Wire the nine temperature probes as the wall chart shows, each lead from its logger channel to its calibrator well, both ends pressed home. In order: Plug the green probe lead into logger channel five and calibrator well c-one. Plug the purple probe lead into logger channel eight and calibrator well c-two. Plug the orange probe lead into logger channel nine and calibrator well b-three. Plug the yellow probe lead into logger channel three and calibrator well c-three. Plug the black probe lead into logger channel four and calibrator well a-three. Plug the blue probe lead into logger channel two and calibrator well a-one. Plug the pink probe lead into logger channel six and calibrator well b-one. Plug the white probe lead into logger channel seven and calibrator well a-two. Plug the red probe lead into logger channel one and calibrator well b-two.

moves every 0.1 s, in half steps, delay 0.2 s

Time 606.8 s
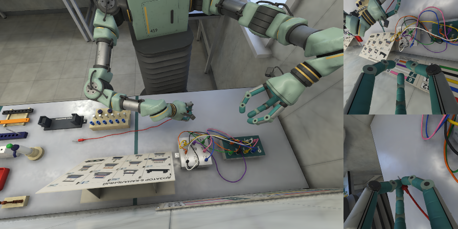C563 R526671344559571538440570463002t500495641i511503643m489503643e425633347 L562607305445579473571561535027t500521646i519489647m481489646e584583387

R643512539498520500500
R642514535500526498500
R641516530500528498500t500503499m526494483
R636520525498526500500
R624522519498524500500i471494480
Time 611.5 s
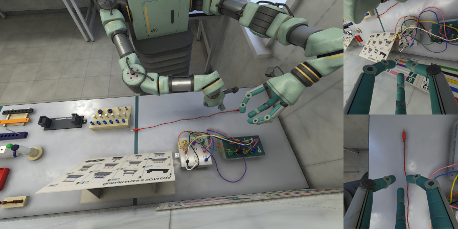C563 R555666349532593518470528409028t500478646i519511647m481511647e466616349 L562607305445579473571561535027t500521646i519489647m481489646e584583387

R415492485481434525500
R415494485483434526500
R415496485485434526500
R415500485489434527500
R416502483493434529500
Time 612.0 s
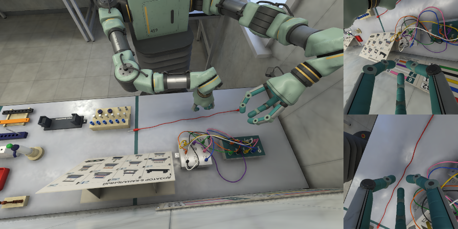C563 R536665345507599512517511402028t500478646i519511647m481511647e462609346 L562607305445579473571561535027t500521646i519489647m481489646e585583387

R416502483497434532500
R418502484498434532500e496494497 L498496510
R418504484500434533500e494498497 L503492519500500498500
R418508484504436533500e488506498 L510500534504502490500
R416506481508436534500 L516522547508504479500
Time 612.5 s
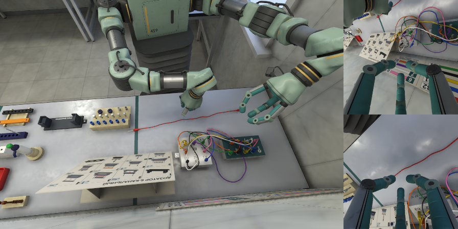C563 R516665341479598504561516422028t500478646i519511647m481511647e458605345 L562606305445579473571561535027t500521646i519489647m481489646e585583388

R418508482512438535500 L520550560512506464500
R418514482514438537500e490490498 L523578569517506450500
R418514482516440537500e496480497 L524592573520508441500
R416512479520440538500e498474498 L526602575524510433500
R416518479524444537500e496480497 L525610577526512429500
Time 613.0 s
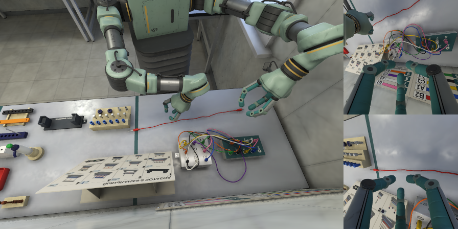C563 R497668337454589495583541461028t500478646i519511647m481511647e455604344 L568616317465592481584540537027t500521646i519489647m481489646e594585394

R415516477528444537500e492488497 L527608576527512427500
R411522476524450535500e487498496 L526610575527512427500
R404530477521458530500e465520492 L527614576525510427500e488514488
R408534478515472521500 L526616573524510429500e478526476
R418538480508484512500 L526616572524510429500e464536463
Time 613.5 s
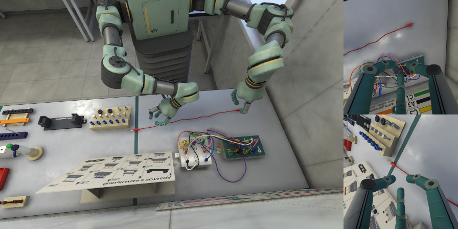C563 R478672331435575486575566506028t500478646i519511647m481511647e452599343 L576642334518598501593483531027t500521646i519489647m481489646e598589397

R440534484 L525616567524510433500e458548460
R459530491 L528612562520508441500e458558462
R478520496e486522500 L529602554515506458500e474566477
Re494514501 L527584541508504477500
L523566530
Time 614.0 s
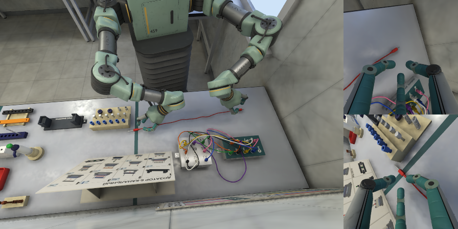C563 R463680327431570483568571517028t500478646i519511647m481511647e441606341 L584668349564575513573434517027t500521646i519489647m481489646e591596391

L519548521
L512530512
hold
R498498502 L500500502500500500500
L498496502
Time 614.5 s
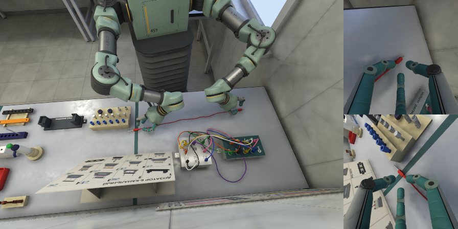C563 R463681327431570483568571517028t500478646i519511647m481511647e441607341 L589681355569571514569429515027t500521646i519489647m481489646e592607391

L498496502
hold
hold
R498498502
R496498499 L498496498
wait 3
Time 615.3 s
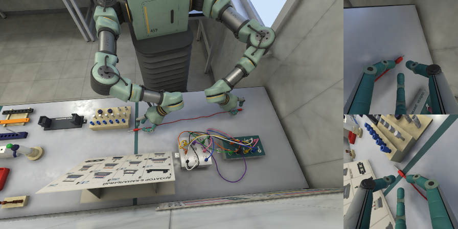C563 R463681327431570483568571517028t500478646i519511647m481511647e440607341 L589681354569571514569429515027t500521646i519489647m481489646e592607391

R486506500500498500500 L509506506500506500500
R472516497500496500500 L521516508500510500500
R458528495500494500500 L532528512500514500500
R458532495500494500500 L535532510500514500500
R465532494 L529532511
